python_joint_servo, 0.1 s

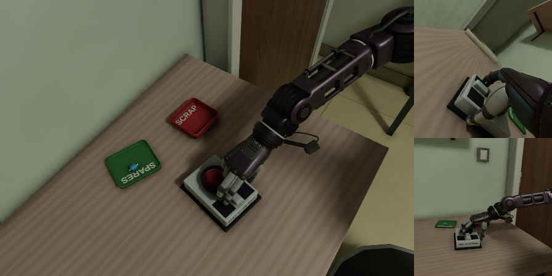R joints 75 38 -92 90 92 -24 -21, 561 -10 38, 20 26 -94, 42 85 32, 73, tips 13 -4 104, 20 81 105, 5 82 106, -8 33 56, -18 33 50. Torso joints 589. Base. Camera 493 296 664, 22 -53 -82, -94 -33 -4
arm.servo_j([1.308, 0.667, -1.599, 1.574, 1.607, -0.421, -0.361])
arm.gripper.move(0.073)
arm.move_thumb(0.013, -0.004, 0.104)
arm.move_index(0.020, 0.081, 0.105)
arm.move_middle(0.005, 0.082, 0.106)
arm.move_ring(-0.008, 0.033, 0.056)
arm.move_little(-0.018, 0.033, 0.050)
torso.move(0.589)
base.move(0.000, 0.000, 0.000)

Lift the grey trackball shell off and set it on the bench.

arm.servo_j([1.310, 0.667, -1.600, 1.574, 1.608, -0.422, -0.360])
arm.gripper.move(0.060)
arm.move_thumb(0.013, 0.008, 0.104)
arm.move_index(0.020, 0.069, 0.105)
arm.move_middle(0.005, 0.071, 0.105)
arm.move_ring(-0.008, 0.034, 0.056)
arm.move_little(-0.017, 0.033, 0.050)
